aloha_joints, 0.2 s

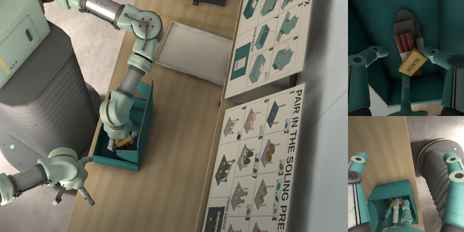R joints 113 41 -125 113 -102 77 65, 456 -216 131, 0 2 -100, -93 37 0, 142, tips 0 -82 147, 71 41 147, -71 41 147. L joints 90 13 -106 97 -119 88 96, 461 5 52, 0 0 -100, 80 60 0, 73, tips 0 45 147, 38 -22 146, -38 -23 147. Torso joints 336. Base. Camera 842 -336 1593, -16 31 -94, 84 54 4
[1.563, 0.222, -1.851, 1.699, -2.071, 1.537, 1.681, 0.52, 0.000, 0.045, 0.147, 0.038, -0.022, 0.146, -0.038, -0.023, 0.147, 1.977, 0.717, -2.184, 1.979, -1.787, 1.336, 1.135, 1.00, 0.000, -0.082, 0.147, 0.071, 0.041, 0.147, -0.071, 0.041, 0.147, 0.336, 0.000, 0.000, 0.000]

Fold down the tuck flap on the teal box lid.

[1.592, 0.225, -1.838, 1.711, -2.051, 1.557, 1.673, 0.69, 0.000, 0.062, 0.147, 0.053, -0.030, 0.146, -0.053, -0.031, 0.147, 1.983, 0.732, -2.164, 1.990, -1.771, 1.321, 1.103, 0.90, 0.000, -0.069, 0.147, 0.061, 0.035, 0.147, -0.061, 0.035, 0.147, 0.336, 0.000, 0.000, 0.000]
